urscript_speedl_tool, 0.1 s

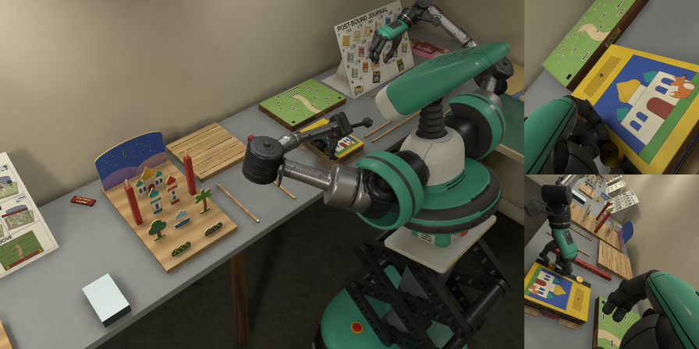R 412 732 1369, -22 97 -12, -86 -25 -44, 36, tips 15 22 125, 23 73 125, 6 72 125, -10 40 66, -21 39 59. L 218 960 1135, 1 100 0, 29 0 -96, 20, tips 17 -22 107, 17 -71 108, 6 -43 74, -10 -40 66, -22 -39 60. Base. Camera 992, 0 68 73, 100 0 0

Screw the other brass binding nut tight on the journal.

speedl(in_tool([0.000, 0.000, 0.000, 0.00, 0.00, 0.00]), a=5) # right
rq_move(159) # right
set_thumb([0.000, 0.000, 0.000]) # right
set_index([0.000, 0.000, 0.000]) # right
set_middle([0.000, 0.000, 0.000]) # right
set_ring([0.000, 0.000, 0.000]) # right
set_little([0.000, 0.000, 0.000]) # right
speedl(in_tool([0.005, 0.005, -0.002, 0.01, 0.05, -1.69]), a=5) # left
rq_move(203) # left
set_thumb([0.000, 0.000, 0.000]) # left
set_index([0.000, 0.000, 0.000]) # left
set_middle([0.000, 0.000, 0.000]) # left
set_ring([0.000, 0.000, 0.000]) # left
set_little([0.000, 0.000, 0.000]) # left
set_base([0.000, 0.000, 0.00])
